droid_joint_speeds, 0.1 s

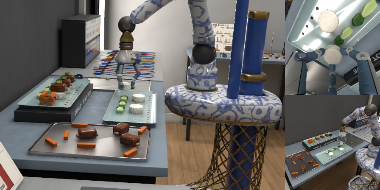R joints -66 22 -50 117 22 50 -6, 412 157 71, 0 0 -100, 98 18 0, 46, tips 0 -30 147, 27 16 146, -27 16 146. Torso joints 499. Base. Camera 290 1780 450, 3 -97 -26, -100 -4 5

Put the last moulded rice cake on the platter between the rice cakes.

[-0.63, 0.07, 0.07, -0.10, -0.09, -0.01, 0.95, 0.78, 0.000, 0.000, 0.000, 0.000, 0.000, 0.000, 0.000, 0.000, 0.000, -0.001, 0.000, 0.000, 0.00]
